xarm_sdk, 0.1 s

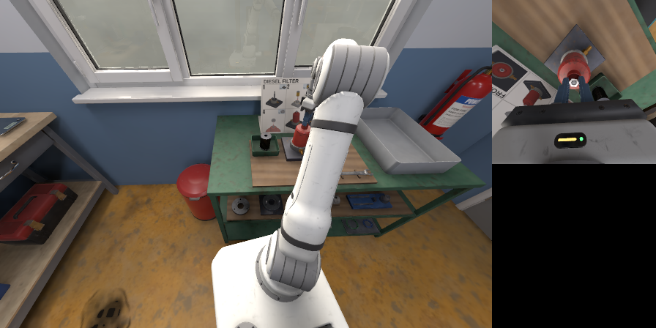R 559 -293 193, 0 -1 -100, -61 79 0, 18. Camera -1 131 640, 63 -16 -76, -24 -97 0
arm.set_servo_cartesian([558.8, -292.8, 193.4, -179.8, -0.3, -142.2])
arm.set_gripper_position(142)

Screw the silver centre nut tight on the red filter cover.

arm.set_servo_cartesian([558.9, -292.8, 193.2, -179.4, 0.2, -173.4])
arm.set_gripper_position(96)
